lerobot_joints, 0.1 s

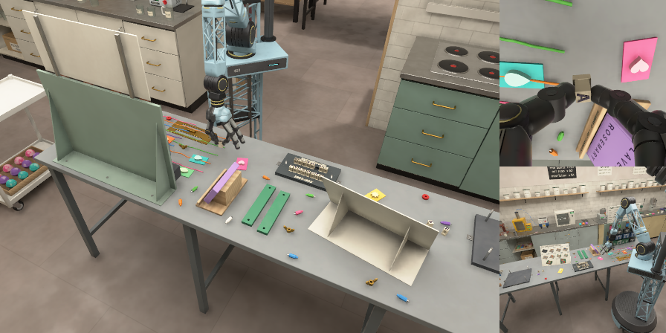R joints 34 33 5 132 27 4 -112, 525 -251 109, 22 -5 -97, 57 82 9, 12, tips 0 -19 176, 30 100 174, 0 17 177, -30 96 176. Torso joints 633. Base. Camera 1904 -543 1192, -71 23 -66, 31 95 -1
{"j1.pos": 34.5, "j2.pos": 32.5, "j3.pos": 4.7, "j4.pos": 132.1, "j5.pos": 27.0, "j6.pos": 3.5, "j7.pos": -111.9, "grip.pos": 8, "thumb_x.pos": 0.0, "thumb_y.pos": -18.6, "thumb_z.pos": 175.6, "index_x.pos": 30.3, "index_y.pos": 100.4, "index_z.pos": 174.4, "middle_x.pos": 0.0, "middle_y.pos": 17.1, "middle_z.pos": 177.4, "ring_x.pos": -30.3, "ring_y.pos": 95.6, "ring_z.pos": 176.2, "t1.pos": 633.1, "forward.pos": 0.0, "left.pos": 0.0, "turn_left.pos": 0.0}

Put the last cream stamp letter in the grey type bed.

{"j1.pos": 26.0, "j2.pos": 32.4, "j3.pos": 0.0, "j4.pos": 132.1, "j5.pos": 31.7, "j6.pos": 3.1, "j7.pos": -104.8, "grip.pos": 0, "thumb_x.pos": 0.0, "thumb_y.pos": -11.6, "thumb_z.pos": 173.3, "index_x.pos": 30.3, "index_y.pos": 101.0, "index_z.pos": 173.9, "middle_x.pos": 0.0, "middle_y.pos": 6.4, "middle_z.pos": 173.3, "ring_x.pos": -30.3, "ring_y.pos": 96.0, "ring_z.pos": 176.1, "t1.pos": 632.5, "forward.pos": 0.0, "left.pos": 0.0, "turn_left.pos": 0.0}
